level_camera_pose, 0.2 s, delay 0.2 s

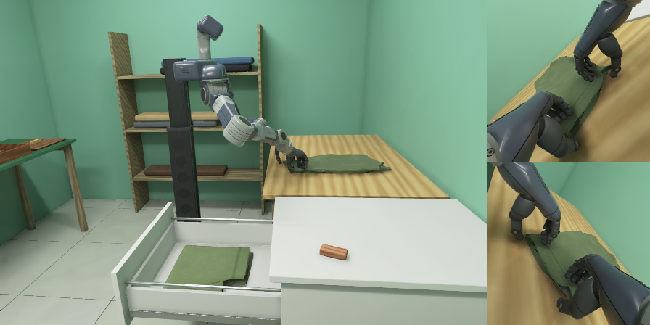R 237 527 1530, 12 99 10, 76 -15 63, 39, tips 15 19 125, 21 73 125, 4 73 125, -12 74 122, -28 74 109. L 205 527 1666, 15 99 -4, -95 15 28, 41, tips 15 -18 124, 21 -74 125, 4 -74 125, -13 -73 122, -28 -76 109. Base. Camera 747, -1 30 95, 100 4 0
R559632632512599510576485563039t500500500i500500500m500500500r500500500l500500500 L551632666515599496405515528041t500500500i500500500m500500500r500500500l500500500 B500500500

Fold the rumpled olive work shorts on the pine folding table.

R560632633512599510576484563027t500505500i500495500m500492500r500492500l500492500 L553632666515599496405516528030t500495500i500506500m500508500r500508500l500508500
